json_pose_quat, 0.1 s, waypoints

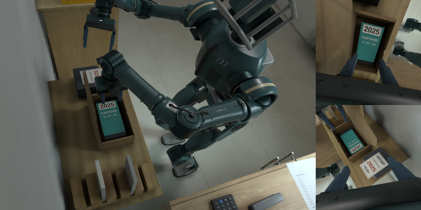R 527 -207 227, 28 59 -76, 92 -40 3, 94. L 527 25 183, 1 3 -100, -100 0 -1, 52. Base. Camera 667 561 1036, -30 -46 -84, -93 32 16
{"right": {"position": [0.527, -0.207, 0.227], "rotation": [0.178, -0.780, -0.520, -0.298], "gripper": 0.094}, "left": {"position": [0.527, 0.025, 0.183], "rotation": [0.014, -0.707, 0.707, 0.007], "gripper": 0.052}, "base": [0.000, 0.000, 0.000]}

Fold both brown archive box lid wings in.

{"right": {"position": [0.543, -0.176, 0.232], "rotation": [0.146, -0.758, -0.596, -0.222], "gripper": 0.045}, "left": {"position": [0.534, 0.079, 0.232], "rotation": [-0.027, -0.707, 0.706, -0.033], "gripper": 0.036}}
